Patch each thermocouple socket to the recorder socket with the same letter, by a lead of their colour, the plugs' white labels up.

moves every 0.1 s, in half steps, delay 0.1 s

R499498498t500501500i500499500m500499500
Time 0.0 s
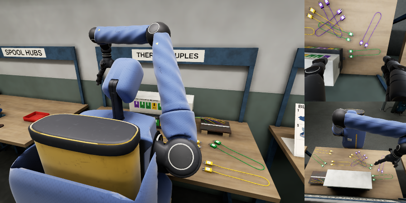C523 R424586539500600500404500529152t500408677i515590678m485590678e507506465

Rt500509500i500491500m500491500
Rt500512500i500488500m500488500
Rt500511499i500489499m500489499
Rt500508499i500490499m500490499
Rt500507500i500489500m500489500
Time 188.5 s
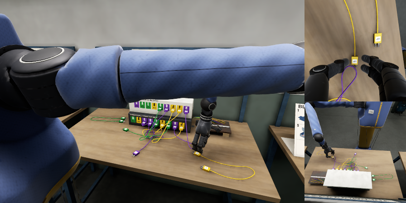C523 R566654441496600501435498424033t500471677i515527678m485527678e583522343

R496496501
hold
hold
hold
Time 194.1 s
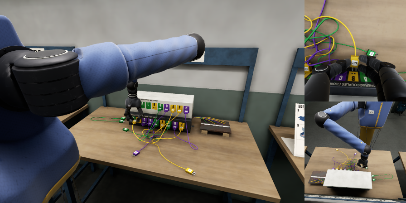C523 R468649512500600504404499528018t500478675i515519677m485518677e541520441

R510532525
R508514512
hold
hold
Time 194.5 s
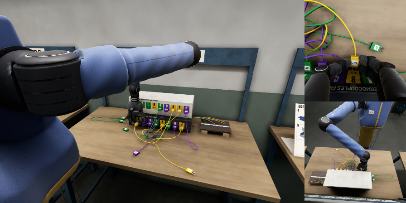C523 R470657518500600505404498528018t500478675i515519677m485518677e538527443

R499496498502500499500
hold
R497498499
hold
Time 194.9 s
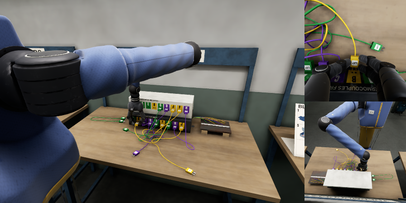C523 R470657518500600506404499528018t500478675i515519677m485518677e539527443

hold
R499498503
R500498507
R500498510
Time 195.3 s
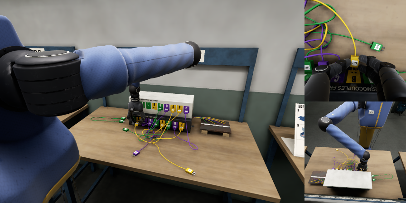C523 R470657519500600506404499528018t500478675i515519677m485518677e539527443

R501498509499498498500
R501498509
R502498510502498499500
R502498510504496499500
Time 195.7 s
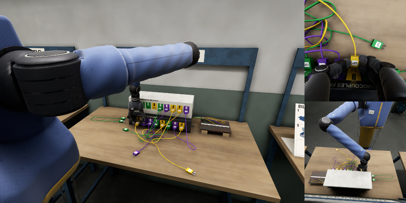C523 R471657521501600505404499527018t500478675i515519677m485518677e537527445

R502498510t500520492i500484494m500484494
R502498506t500507498i500494498m500494498
R498498501502498499500t500499500i500501500m500501500
R496500498507496495500t500498500i500501500m500502500
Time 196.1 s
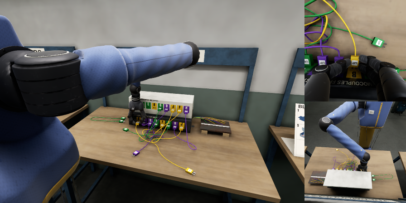C523 R471657522501600507403499526019t500477676i515519677m485519677e537527444

R494502495513490494500
R493504490520484491500
R494508487528478488500
R495510486530478487500e522506482
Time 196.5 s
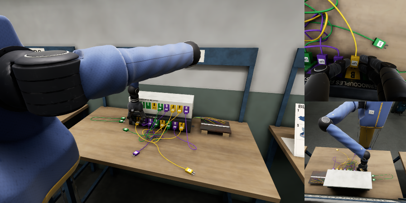C523 R471657522505599515402502519023t500475675i515521678m485520677e539526443

R496510488524480488500t500497501i500499500m500498501e519506485
R497508492514488493500t500503500i500495499m500497500e512510489
Rt500515495i500486495m500488496e508510494
Rt500527488i500478491m500480491
